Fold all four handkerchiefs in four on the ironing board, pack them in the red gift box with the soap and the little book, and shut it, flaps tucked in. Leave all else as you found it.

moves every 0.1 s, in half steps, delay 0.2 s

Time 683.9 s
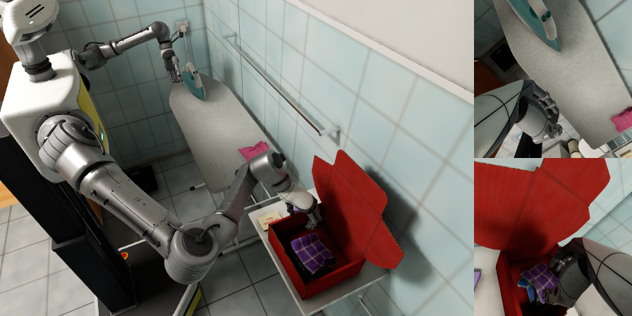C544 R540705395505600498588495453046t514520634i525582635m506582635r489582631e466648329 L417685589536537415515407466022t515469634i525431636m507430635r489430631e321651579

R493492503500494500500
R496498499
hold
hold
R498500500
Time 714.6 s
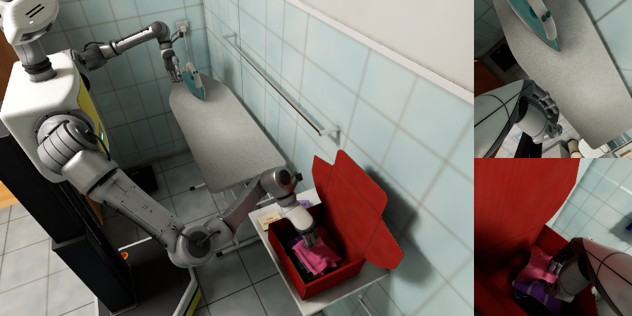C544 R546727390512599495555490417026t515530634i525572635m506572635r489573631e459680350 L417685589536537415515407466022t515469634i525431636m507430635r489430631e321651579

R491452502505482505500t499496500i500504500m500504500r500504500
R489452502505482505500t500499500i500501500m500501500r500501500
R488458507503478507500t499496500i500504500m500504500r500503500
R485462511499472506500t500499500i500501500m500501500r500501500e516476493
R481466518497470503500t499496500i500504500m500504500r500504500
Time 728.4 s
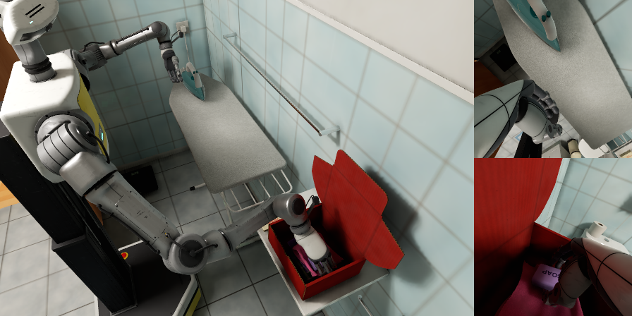C544 R557738374523597511542500409056t513517634i525589635m507589635r489588631e455682347 L417685589536538415515407466022t515469634i525431636m507430635r489430631e321651579

Rm500499500r500501500
R496500499i499498500
hold
R499500498
hold
hold
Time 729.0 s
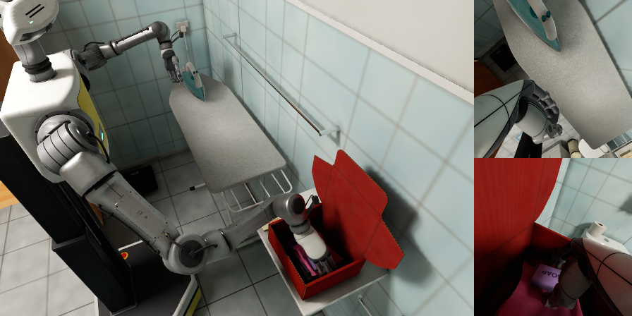C544 R557737374523597511542500409057t513514634i524587635m507588635r489588631e455682347 L417685589536537415515407466022t515469634i525431636m507430635r489430631e321651579

hold
R497498497
R497494497t500499500i500501500
R499486498
R499480498m499500500r500501500e518488512
R499470498
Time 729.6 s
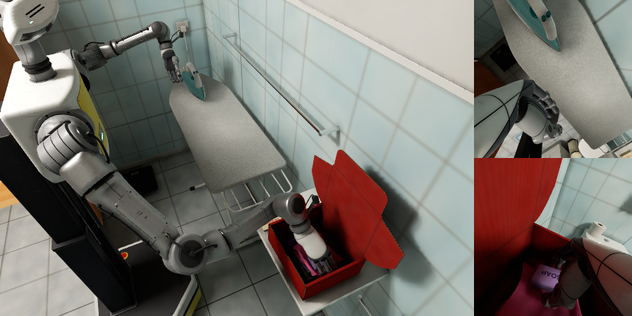C544 R557736374523597511542500409058t513514634i524588635m507588635r489588631e455682347 L417685589536537415515407466022t515469634i525431636m507430635r489430631e321651579

R499462498t500498500i500502500m500502500r500502500
R496456501498494501500t500497500m500503500r500502500
R492452506497486503500t500499500m500501500r500501500
R489446512499482504500t499496500i500504500m500503500r500504500
R484446517499480506500t500498500i500502500m500501500r500502500
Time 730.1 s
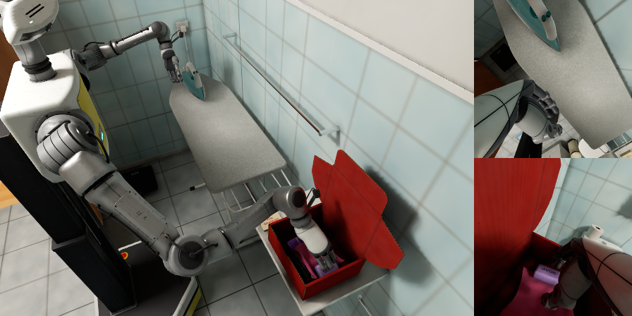C544 R556725376522597511547499412062t512512634i525590635m506590635r489591631e456678343 L417685589536537415515407466022t515469634i525431636m507430635r489430631e321650579

R480460522497478505500t499496500i500504500m500505500r500504500e517480498
R480472522497474505500t500499500i500501500m500502500r500501500
R478482524497470505500t499496500i500504500m500505500r500504500
R476488525497468503500t500498500i500502500m500501500r500502500
R473492529497468503500t499495500i500504500m500504500r500504500
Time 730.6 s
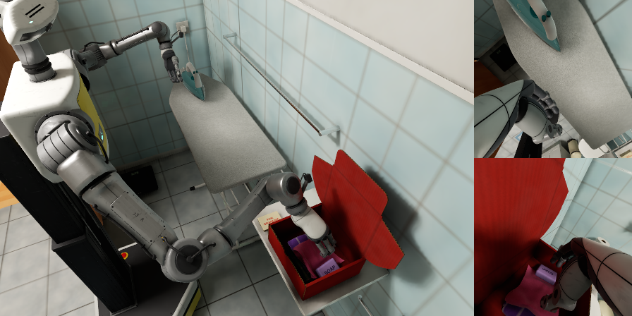C544 R552715381516598512563499422069t512508634i525594636m506594635r489594631e456674337 L417685589536537415515407466022t515469634i525431636m507430635r489430631e321651579

R470492530497468503500t500498500i500502500m500502500r500502500
R468492534497466503500t499496500i500504500m500504500r500504500
R465494535497466505500t500498500i500502500m500502500r500502500
R465496537497468505500t499496500i500504500m500504500r500504500
R462498538497468503500i500502500e511494507
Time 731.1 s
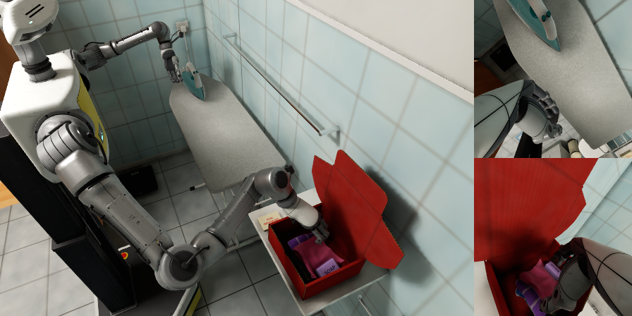C544 R544713390510599511583498445080t511503634i525599636m506599635r489600631e454672332 L417685589536537415515407466022t515469634i525431636m507430635r489430631e321651579

R463500535497470503500t500497500i500503500m500503500r500503500e511494507
R468500530497476503500m500502500r500502500e512496511
R477500521500484502500
R487500513501490502500
R493502504
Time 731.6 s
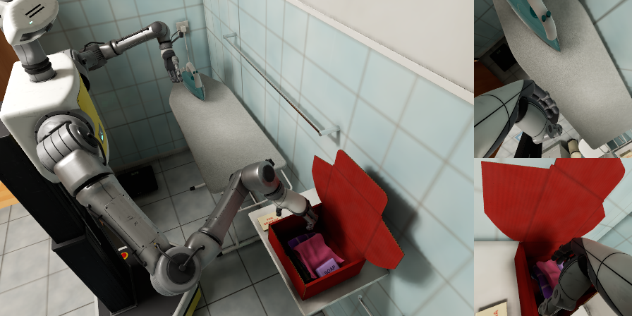C544 R535712400504599509595499468088t510499634i525603636m506603635r489604631e453670329 L417685589536537415515407466022t515469634i525431636m507430635r489430631e321650579

R496500499500498500500
hold
R499502496
R499502498t500499500i500501500
R495502503500496500500
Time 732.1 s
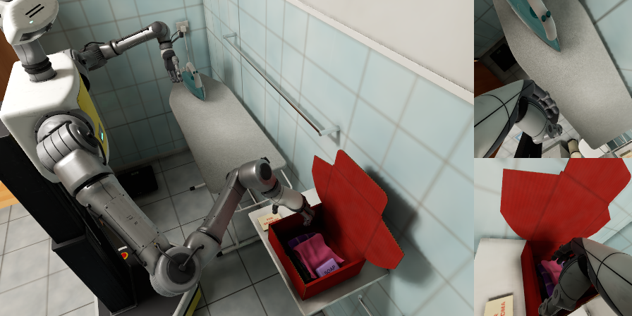C544 R534712401503600509596500471088t510499634i525603636m506604635r489604631e453670329 L417685589536537415515407466022t515469634i525431636m507430635r489430631e321651579

R489500510500492500500t500499500i500501500m500502500r500502500
R481502520498484500500t500499500i500501500
R475504529498476500500t500498500i500502500m500503500r500503500
R469506536496470501500
R468508540496466501500t500498500i500502500m500502500r500502500
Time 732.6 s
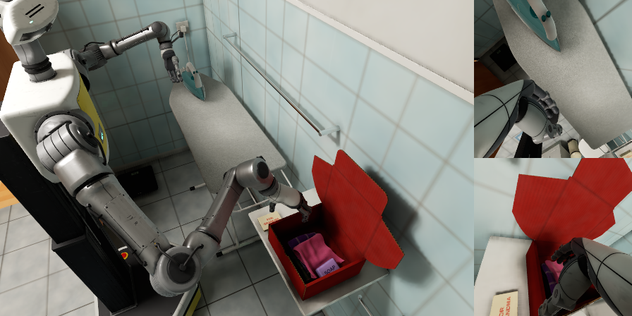C544 R530712406502600508598499482093t510497634i525606636m506606635r489606631e453670329 L417685589536537415515407466022t515469634i525431636m507430635r489430631e321651579

R469512536496466501500
R472514532496466501500t500498500i500502500m500502500r500502500
R476518525496464501500t500498500i500502500m500502500r500502500
R477524519498464500500m500502500r500502500e514494511
R480542516498468500500
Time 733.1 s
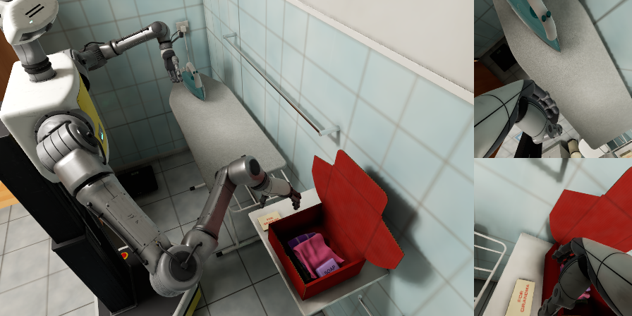C544 R523715416500600503599500514099t509493634i525609636m507609635r488609631e454669329 L417685589536537415515407466022t515469634i525431636m507430635r489430631e321651579

R483562512498472500500
R486584507498476500500
R489594504500482500500
R494588501500490500500
R497570497
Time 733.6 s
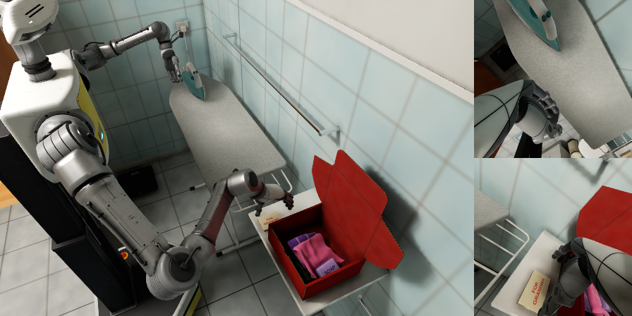C544 R519735420499600500592500538100t509493634i525610636m507610635r488610631e451673330 L417685589536538415515407466022t515469634i525431636m507430635r489430631e321651579

R499550496
R499534496
R499524498
R499516498e510508521
R499508496
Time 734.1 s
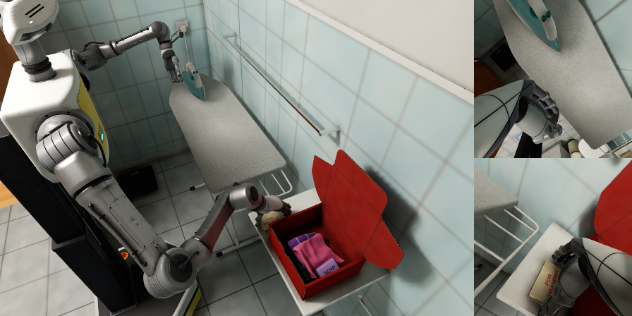C544 R519745420500600500592500539100t509493634i525610636m507610635r488610631e448679333 L417685589536538415515407466022t515469634i525431636m507430635r489430631e321651579

R499504496
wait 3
Rt500503500i500497500m500497500r500497500
Rt500503501i500498501m500499500
Rt500509502i500496501m500497500
Rt500501500i500498500r500499500
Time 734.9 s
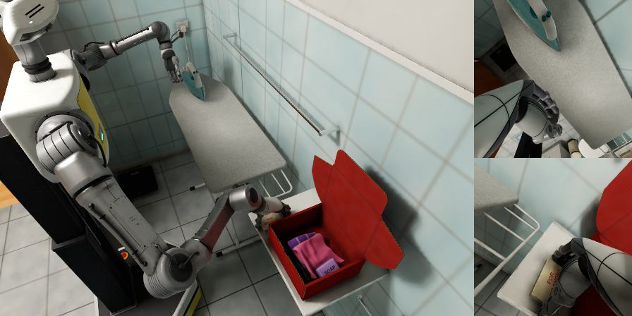C544 R519746420500600500592500539096t509495634i525608636m507608635r488608631e448679333 L417685589536538415515407466022t515469634i525431636m507430635r489430631e321651579

Rt499502500i500499500
Rt499507500i500497500m500497500
Rt500516501i499493501m500495500
Rt499496499i500501499m500501500
Rt498495499i500502500m500499500r500496500
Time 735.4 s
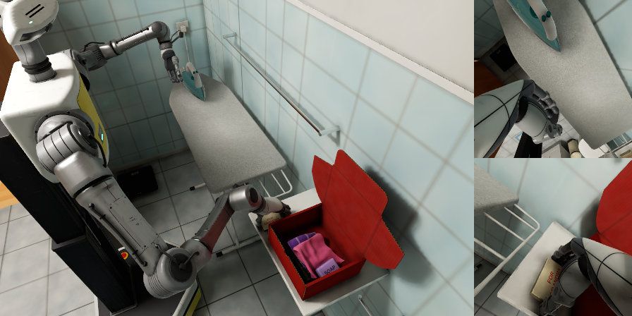C544 R519746420500600500592500539085t511503635i525603637m506605635r489607631e448679333 L417685589536538415515407466022t515469634i525431636m507430635r489430631e321651579

Rt499503500i500497501m500497500r500494500
Rt500515501i500492501m500494500r500497500
Rt500514501
Rt499512500i500494500m500495500r500497500
Rt499511500
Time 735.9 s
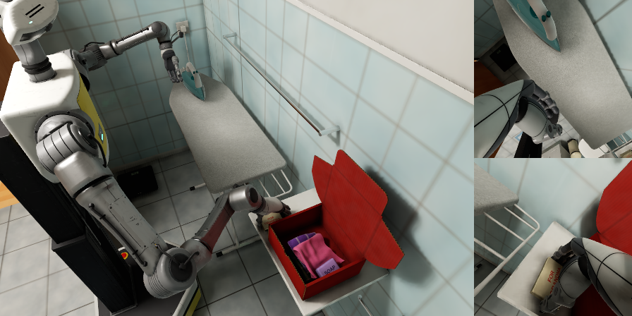C544 R519746420500600500592500539081t511504635i525602637m506602635r489603631e448679333 L417685589536537415515407466022t515469634i525431636m507430635r489430631e321651579

Rt499511500i499493501m500494500
Rt499512500
Rt499513500
Rt499513500
Rt499513500
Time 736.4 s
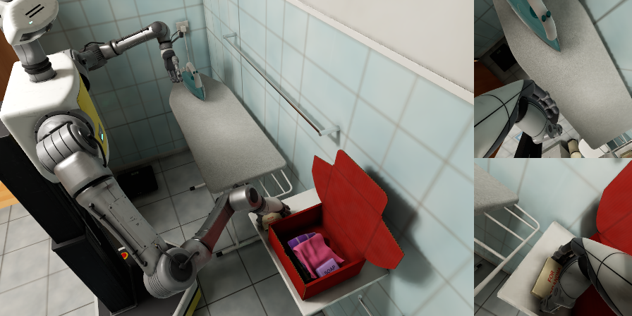C544 R519746420500600500592500539081t511504635i524601637m507601635r489601631e448679333 L417685589536537415515407466022t515469634i525431636m507430635r489430631e321651579

Rt499513500i500493500
Rt499513500
Rt499514500r500498500
Rt499515500m500494500
Rt499515500i499493501
Rt499515500r500498500
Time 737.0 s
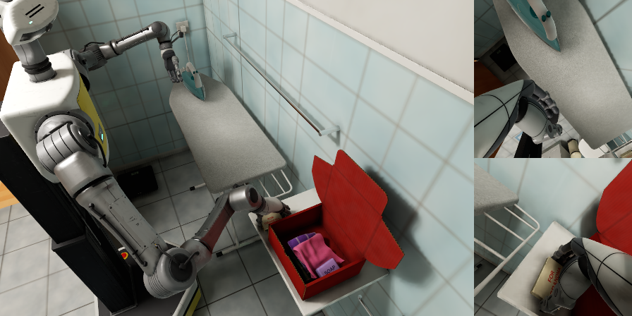C544 R519746420500600500592500539080t511504635i525601636m507601635r489601631e448679333 L417685589536538415515407466022t515469634i525431636m507430635r489430631e321651579

Rt499515500
Rt499515500
Rt499515500
Rt499515500
R499500496t499515500
R499498496t499515500
R499492498t499515500
R499486498500498500500t499515500
R499476498t499515500
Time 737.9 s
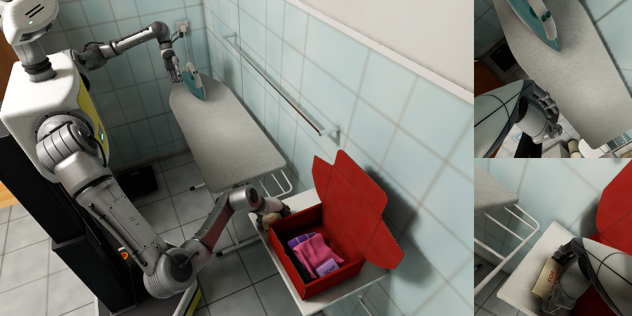C544 R519746419500600500592500539080t511504635i524601636m507601635r488601631e448679332 L417685589536537415515407466022t515469634i525431636m507430635r489430631e321651579

R501466496t499515500
R501452496t499515500
R503436495t499515500
R508422494t499515500
R510416492t499515500e538456503
